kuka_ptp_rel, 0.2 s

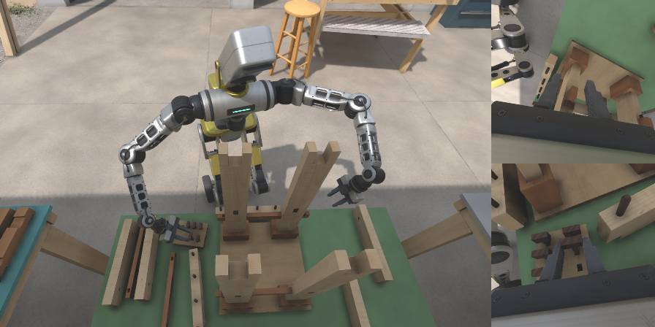R joints 5 60 -34 74 -57 51 -100, 385 -339 93, 30 68 -67, 91 -41 0, 31. L joints 99 54 -118 74 128 -71 97, 487 306 290, -9 -41 -91, 100 -4 -8, 39. Torso joints 246. Base. Camera 793 -221 1194, -54 20 -82, 31 95 3

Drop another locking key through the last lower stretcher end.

R: PTP_REL {A1 -0.91, A2 2.66, A3 0.70, A4 3.57, A5 0.61, A6 -0.67, A7 2.17}
R: GRIP(0.5)
L: PTP_REL {A1 0.00, A2 -0.07, A3 0.00, A4 -0.05, A5 0.00, A6 -0.03, A7 0.03}
